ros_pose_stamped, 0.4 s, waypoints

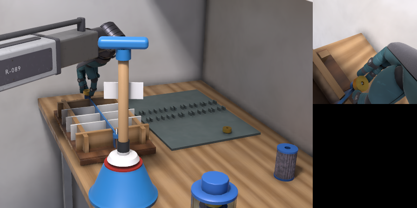R 488 465 90, 0 -1 -100, -40 92 -1, 23, tips 15 26 122, 24 65 123, 6 64 123, -9 31 78, -18 32 70. Base. Camera 179 -1125 683, 30 88 -37, 95 -32 2
pose: {position: {x: 0.4884, y: 0.4646, z: 0.0901}, orientation: {x: -0.205, y: 0.979, z: -0.003, w: 0.001}}
gripper: {position: 0.0229}
thumb: {thumb_x: 0.0151, thumb_y: 0.0262, thumb_z: 0.1222}
index: {index_x: 0.0245, index_y: 0.0646, index_z: 0.1232}
middle: {middle_x: 0.0058, middle_y: 0.0635, middle_z: 0.1235}
ring: {ring_x: -0.0088, ring_y: 0.0314, ring_z: 0.0783}
little: {little_x: -0.0180, little_y: 0.0324, little_z: 0.0698}
base: {forward: 0.0000, left: 0.0000, turn_left: 0.000}

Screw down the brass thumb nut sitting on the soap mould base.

pose: {position: {x: 0.4886, y: 0.4646, z: 0.0894}, orientation: {x: 0.043, y: 0.999, z: -0.003, w: -0.003}}
gripper: {position: 0.0047}
thumb: {thumb_x: 0.0161, thumb_y: 0.0430, thumb_z: 0.1173}
index: {index_x: 0.0224, index_y: 0.0556, index_z: 0.1212}
middle: {middle_x: 0.0061, middle_y: 0.0574, middle_z: 0.1203}
ring: {ring_x: -0.0088, ring_y: 0.0304, ring_z: 0.0743}
little: {little_x: -0.0170, little_y: 0.0314, little_z: 0.0658}
